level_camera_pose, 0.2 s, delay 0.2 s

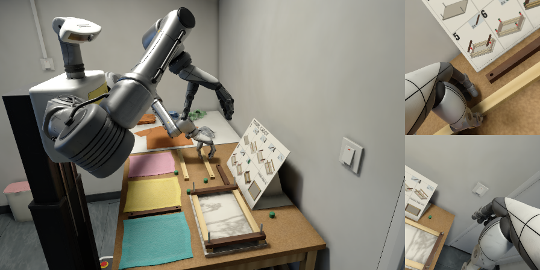R 3 256 752, 0 100 0, 100 0 4, 104, tips 9 -10 133, 25 112 135, 7 113 135, -11 113 131. L 1 726 1398, 0 100 0, -99 0 -17, 32, tips 15 -27 134, 25 -75 135, 7 -75 135, -11 -76 131. Base. Camera 771, -1 39 92, 100 2 0
R501564438500600500600500504104t500500500i500500500m500500500r500500500 L500682600500600500401500483032t500500500i500500500m500500500r500500500 B500500500

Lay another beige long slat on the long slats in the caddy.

L500687600500600500401500483032
